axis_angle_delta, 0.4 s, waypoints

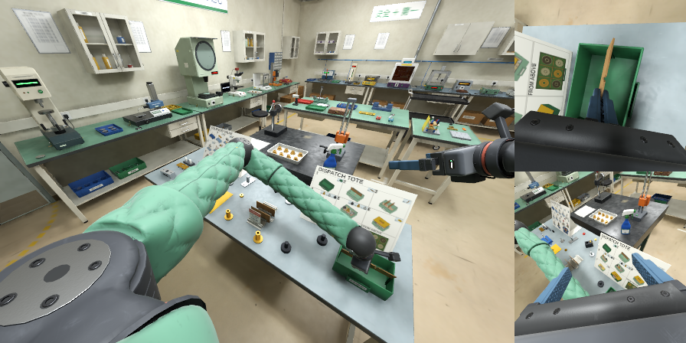R 673 -63 526, 56 63 -54, 76 -65 4, 110. L 653 -98 93, 39 -33 -86, -91 2 -42, 2. Base. Camera 137 49 758, 67 47 -57, 57 -82 -1

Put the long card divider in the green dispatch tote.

right position: 0.0 0.0 0.0; rotation: -0.70 -0.71 0.08 0.1
left position: -0.1 -0.1 -0.3; gripper: 0.0
base: 0.0 0.0 0.0
